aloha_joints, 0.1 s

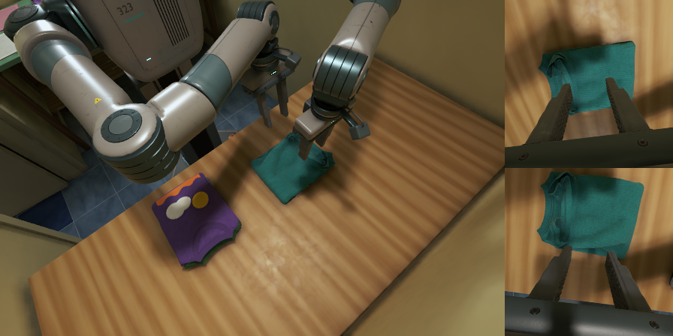R joints 90 1 -89 112 -99 95 113, 458 111 992, 18 -1 -98, -3 -100 0, 50. L joints 89 27 -87 95 -85 95 67, 599 105 992, -11 1 -99, -3 -100 0, 50. Torso joints 729. Base. Camera 804 -192 1540, -43 23 -87, 64 76 -11
[1.551, 0.466, -1.519, 1.661, -1.492, 1.661, 1.168, 0.39, 1.572, 0.017, -1.560, 1.962, -1.734, 1.650, 1.968, 0.39, 0.729, 0.000, 0.000, 0.000]

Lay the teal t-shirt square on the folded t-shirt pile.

[1.547, 0.455, -1.522, 1.654, -1.496, 1.657, 1.172, 0.39, 1.567, 0.029, -1.565, 1.976, -1.740, 1.648, 1.971, 0.39, 0.729, 0.000, 0.000, 0.000]
